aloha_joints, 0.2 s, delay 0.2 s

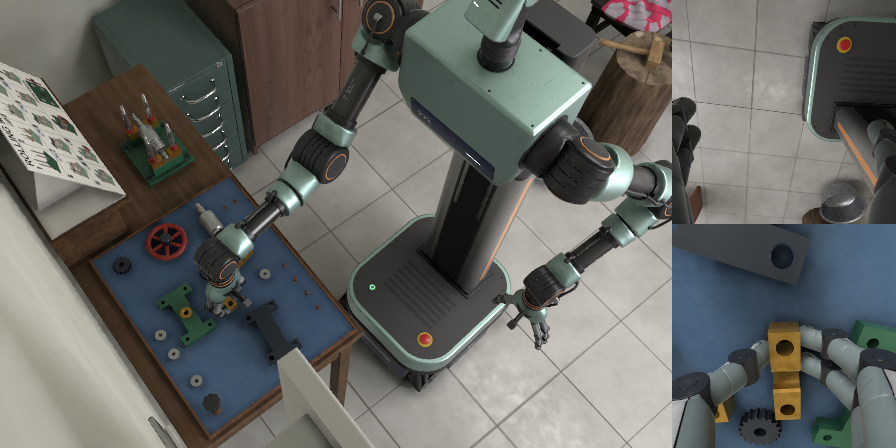R joints 40 -7 48 -5 -89 -4, 615 -169 828, 0 0 -100, 99 15 0, 16, tips 0 -16 145, 12 17 146, -12 17 146. L joints -57 21 118 13 -60 101, 93 311 714, 0 0 -100, 0 -100 0, 126, tips 0 75 145, 12 -74 147, -12 -74 147. Torso joints 772. Base. Camera 882 443 2446, -32 -33 -89, -74 67 2
[-0.988, 0.371, 2.053, 0.233, -1.045, 1.766, 1.00, 0.000, 0.075, 0.145, 0.012, -0.074, 0.147, -0.012, -0.074, 0.147, 0.705, -0.123, 0.846, -0.089, -1.551, -0.070, 0.13, 0.000, -0.016, 0.145, 0.012, 0.017, 0.146, -0.012, 0.017, 0.146, 0.772, 0.000, 0.000, 0.000]

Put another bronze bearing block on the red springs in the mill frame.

[-0.989, 0.370, 2.053, 0.232, -1.044, 1.766, 1.00, 0.000, 0.075, 0.145, 0.012, -0.074, 0.147, -0.012, -0.074, 0.147, 0.692, -0.112, 0.977, -0.083, -1.669, -0.113, 0.01, 0.000, 0.000, 0.138, 0.012, 0.005, 0.142, -0.012, 0.003, 0.141, 0.772, 0.000, 0.000, 0.000]
